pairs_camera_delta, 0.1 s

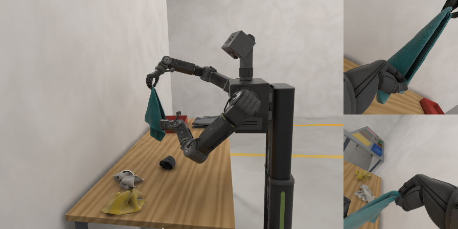R -122 -170 1563, -18 98 8, -64 -6 -77, 1, tips 14 35 103, 17 49 105, 4 48 105, -10 43 102, -24 45 92. L -42 41 1599, 3 -14 99, 100 -5 -4, 0, tips 13 -32 106, 19 -45 106, 4 -43 107, -10 -39 102, -23 -40 92. Base. Camera 676, -6 -97 -22

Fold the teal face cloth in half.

R: position x=+0 y=+0 z=+0 grip=-1 thumb thumb_x=+0 thumb_y=+9 thumb_z=-4 index index_x=+0 index_y=-9 index_z=-3 middle middle_x=+0 middle_y=-1 middle_z=-1 ring ring_x=+0 ring_y=+0 ring_z=+0 little little_x=+0 little_y=+0 little_z=+0 | L: thumb thumb_x=+2 thumb_y=-21 thumb_z=-8 index index_x=-1 index_y=+10 index_z=-4 middle middle_x=+0 middle_y=+7 middle_z=-4 ring ring_x=+0 ring_y=+0 ring_z=+0 little little_x=+0 little_y=-1 little_z=+0
